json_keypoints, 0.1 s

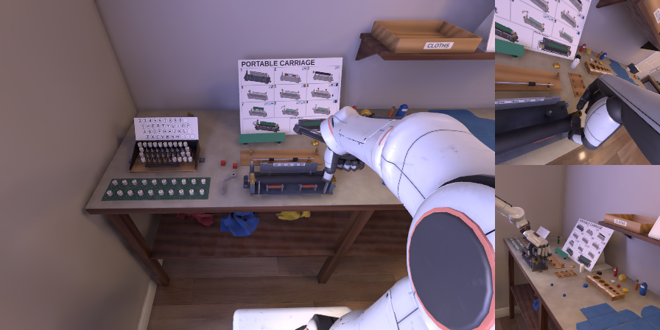R 540 -133 64, -1 0 -100, 77 -64 -1, 7, tips 24 46 155, 25 87 156, 9 61 103, -14 57 90, -30 56 82. Base. Camera 22 154 628, 71 -2 -71, -2 -100 0
{"arm": {"points": [541.9, -132.7, 183.6, 529.9, -124.5, 63.7, 550.6, -141.7, 63.5], "thumb": [24.1, 46.2, 154.6], "index": [25.0, 87.2, 156.3], "middle": [9.4, 61.3, 103.1], "ring": [-13.9, 57.4, 90.2], "little": [-30.4, 55.5, 81.8]}, "base": [0.0, 0.0, 0.000]}

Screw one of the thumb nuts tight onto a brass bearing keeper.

{"arm": {"points": [540.5, -134.1, 184.4, 528.5, -126.4, 64.5, 551.3, -140.8, 64.3], "thumb": [23.9, 46.4, 154.6], "index": [24.8, 87.0, 156.2], "middle": [9.3, 61.7, 104.0], "ring": [-14.0, 57.2, 91.6], "little": [-30.0, 55.7, 83.6]}, "base": [-0.1, -0.1, -0.001]}
